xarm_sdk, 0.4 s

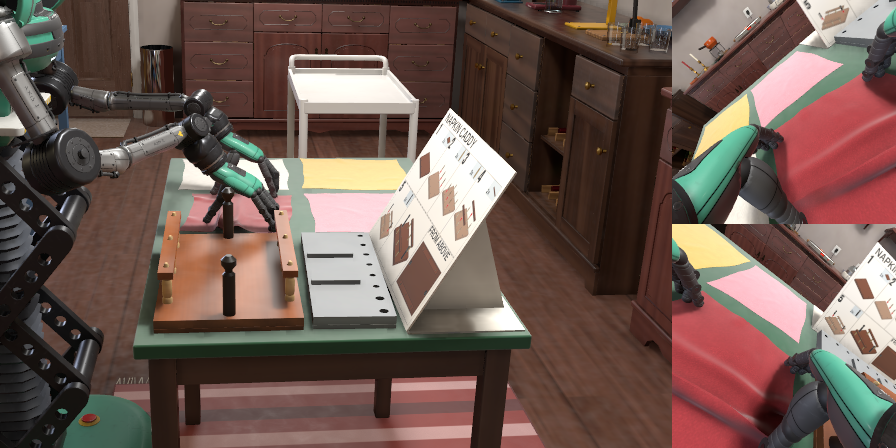R 425 39 775, 1 4 -100, 100 -7 1, 96, tips 22 -29 115, 21 106 124, 3 101 126, -12 107 121, -28 103 103. L 437 239 774, 1 -4 -100, -100 6 -2, 96, tips 18 28 116, 21 -106 124, 4 -101 125, -13 -107 121, -28 -103 103. Base. Camera 385 -1682 1406, 12 93 -34, 99 -12 3
right.set_servo_cartesian([425.4, 39.0, 775.4, 179.4, -2.5, 86.0])
right.set_gripper_position(850)
right.move_thumb(22.3, -29.1, 115.2)
right.move_index(21.1, 106.0, 124.1)
right.move_middle(3.4, 100.6, 125.9)
right.move_ring(-12.5, 106.6, 121.4)
right.move_little(-28.1, 103.2, 102.9)
left.set_servo_cartesian([436.9, 239.3, 774.2, -179.1, -2.5, -93.5])
left.set_gripper_position(850)
left.move_thumb(17.6, 27.7, 116.3)
left.move_index(21.0, -105.6, 124.2)
left.move_middle(4.3, -101.4, 125.0)
left.move_ring(-12.9, -106.9, 121.4)
left.move_little(-27.8, -103.2, 102.9)
base.move(0.0, 0.0, 0.0)

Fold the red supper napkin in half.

right.set_servo_cartesian([434.4, 39.0, 774.6, 182.3, -2.4, 85.7])
right.move_thumb(22.2, -29.8, 115.3)
right.move_index(21.0, 105.7, 124.8)
right.move_middle(3.5, 105.8, 125.7)
right.move_ring(-12.4, 106.8, 121.3)
right.move_little(-28.6, 104.3, 102.3)
left.set_servo_cartesian([444.9, 239.2, 772.6, -182.1, -2.4, -93.5])
left.move_thumb(17.5, 29.1, 115.6)
left.move_index(20.9, -105.7, 124.6)
left.move_middle(3.7, -105.4, 125.3)
left.move_ring(-12.8, -106.8, 121.4)
left.move_little(-28.0, -104.4, 101.8)
base.move(0.0, -0.1, 0.0)
